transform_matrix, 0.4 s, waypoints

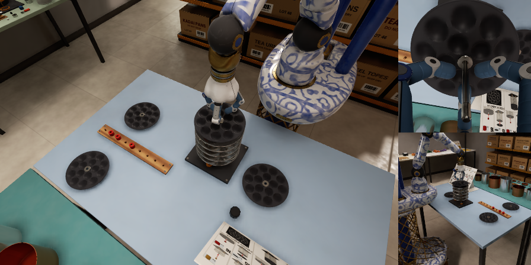R 424 -130 1028, -1 0 -100, 26 97 0, 25, tips 0 -21 133, 19 11 133, -17 10 133. Base. Camera 798 46 1515, -48 -33 -82, -53 85 -3
matrix: -0.967 0.256 -0.005 0.424 0.256 0.967 0.005 -0.130 0.006 0.003 -1.000 1.028; gripper: 0.025; thumb: 0.000 -0.021 0.133; index: 0.019 0.011 0.133; middle: -0.017 0.010 0.133
base: 0.000 0.000 0.000

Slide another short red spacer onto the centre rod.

matrix: -0.939 0.345 -0.009 0.435 0.345 0.939 0.004 -0.138 0.009 0.001 -1.000 1.122; gripper: 0.043; thumb: 0.000 -0.030 0.133; index: 0.026 0.015 0.133; middle: -0.025 0.014 0.133
